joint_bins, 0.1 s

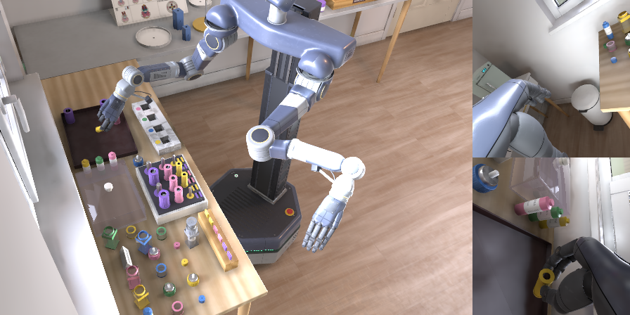R joints 88 35 -71 93 40 -56 -55, 502 -453 106, 28 -46 -84, 86 51 0, 15, tips 14 33 124, 24 65 125, 6 62 124, -9 41 57, -22 41 52. L joints 6 78 84 96 -29 -98 -88, 455 511 242, 20 2 -98, -97 -10 -20, 96, tips 15 12 123, 21 -106 124, 4 -106 125, -13 -107 122, -28 -104 102. Torso joints 589. Base. Camera 1263 762 1442, -55 -39 -74, -64 77 7

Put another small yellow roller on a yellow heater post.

122 129 131 136 130 113 143 1 128 128 128 128 128 128 128 128 128 128 128 128 128 128 128 128 128 128 128 128 128 128 255 128 128 128 128 128 128 128 128 128 128 128 128 128 128 128 128 128 128 128
